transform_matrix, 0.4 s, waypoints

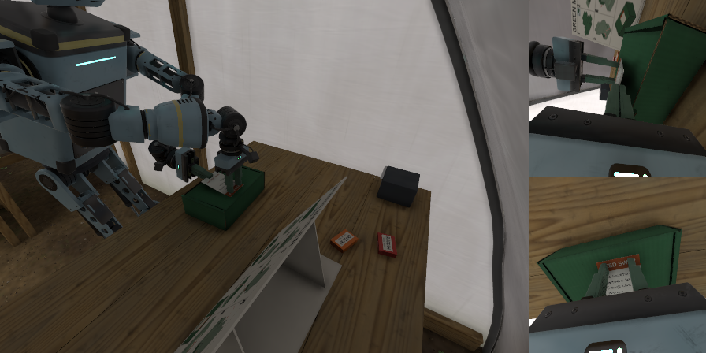R 626 -151 93, -1 0 -100, -30 -95 0, 35. L 529 -123 95, 93 -31 -18, -17 6 -98, 0. Base. Camera 826 -745 544, -14 82 -56, 98 18 1
right matrix: 0.953 -0.304 -0.006 0.626 -0.304 -0.953 -0.001 -0.151 -0.005 0.003 -1.000 0.093; gripper: 0.035
left matrix: -0.315 -0.166 0.934 0.529 -0.949 0.056 -0.310 -0.123 -0.001 -0.984 -0.176 0.095; gripper: 0.000
base: 0.000 0.000 0.000

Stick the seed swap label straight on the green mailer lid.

right matrix: 0.953 -0.302 -0.004 0.626 -0.302 -0.953 0.000 -0.150 -0.004 0.001 -1.000 0.081
left matrix: -0.315 -0.167 0.934 0.530 -0.949 0.057 -0.310 -0.122 -0.001 -0.984 -0.176 0.095
